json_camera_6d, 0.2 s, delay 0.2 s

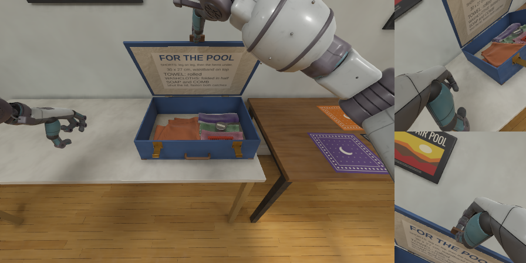R -3 -370 562, -18 25 95, 1 -97 26, 4, tips 21 47 152, 29 71 153, 5 72 154. L -485 22 580, 0 73 68, -14 68 -72, 30, tips 24 -23 134, 24 -93 136, 9 -54 93. Base. Head 0 43. Camera 642, 0 -73 -68
{"right": {"position": [-0.003, -0.370, 0.562], "rotation": [-0.984, -0.052, -0.171, 0.007, -0.966, 0.257], "gripper": 0.004, "thumb": [0.021, 0.047, 0.152], "index": [0.029, 0.071, 0.153], "middle": [0.005, 0.072, 0.154]}, "left": {"position": [-0.485, 0.022, 0.580], "rotation": [0.990, 0.095, -0.106, -0.143, 0.678, -0.721], "gripper": 0.030, "thumb": [0.024, -0.023, 0.134], "index": [0.024, -0.093, 0.136], "middle": [0.009, -0.054, 0.093]}, "base": [0.000, 0.000, 0.000], "head": [0.000, 0.750]}

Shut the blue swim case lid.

{"right": {"position": [-0.005, -0.327, 0.556], "rotation": [-0.984, -0.041, -0.171, 0.005, -0.978, 0.206], "gripper": 0.000, "thumb": [0.024, 0.056, 0.150], "index": [0.029, 0.067, 0.152], "middle": [0.006, 0.069, 0.153]}, "left": {"position": [-0.486, 0.022, 0.581], "rotation": [0.990, 0.095, -0.106, -0.143, 0.678, -0.721], "gripper": 0.030, "thumb": [0.024, -0.023, 0.134], "index": [0.024, -0.093, 0.136], "middle": [0.009, -0.054, 0.093]}, "base": [0.000, 0.000, 0.000], "head": [0.000, 0.749]}
